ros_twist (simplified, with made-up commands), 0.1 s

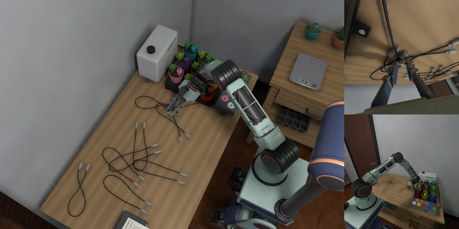R 569 -171 33, 37 50 -78, -80 60 0, 24. Base. Camera 179 608 1511, 22 -44 -87, -89 -46 0

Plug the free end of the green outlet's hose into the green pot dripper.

twist: {linear: {x: 0.000, y: 0.000, z: 0.000}, angular: {x: 0.00, y: 0.00, z: 0.00}}
gripper: {position: 0.024}
cmd_vel: {linear: {x: 0.000, y: 0.000}, angular: {z: 0.00}}
